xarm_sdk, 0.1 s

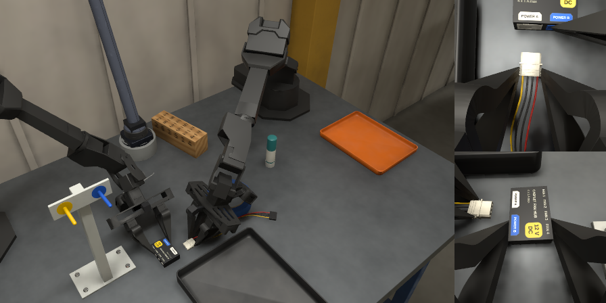R 326 -123 14, 76 0 -65, 2 -100 3, 39. L 360 -50 14, -3 -47 -88, -100 3 2, 22. Camera 866 -344 777, -60 45 -66, 60 80 0
right.set_servo_cartesian([326.1, -123.4, 13.6, 177.6, -49.1, 3.0])
right.set_gripper_position(502)
left.set_servo_cartesian([359.8, -50.2, 13.9, 178.5, -28.0, -90.8])
left.set_gripper_position(284)

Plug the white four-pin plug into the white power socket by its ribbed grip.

right.set_gripper_position(373)
left.set_servo_cartesian([359.8, -50.2, 13.9, 178.4, -27.9, -90.8])
left.set_gripper_position(155)
